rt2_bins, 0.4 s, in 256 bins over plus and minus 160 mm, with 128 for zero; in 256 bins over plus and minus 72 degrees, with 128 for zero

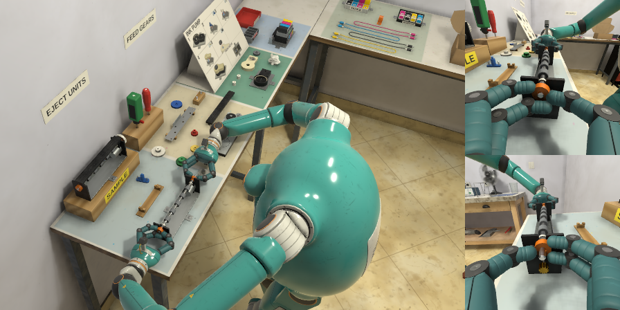R 405 -51 910, -3 99 -13, 100 3 0, 13, tips 0 -16 128, 12 14 132, -12 14 132. L 403 185 906, 6 -99 -15, -100 -6 -1, 2, tips 0 13 129, 12 -17 131, -12 5 124. Base. Camera -80 910 2149, 24 -65 -72, -92 -39 5

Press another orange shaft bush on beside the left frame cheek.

0 128 127 127 128 128 128 255 128 128 128 128 128 128 128 128 128 126 129 127 128 128 129 255 128 128 128 128 129 127 128 128 127 128 128 128
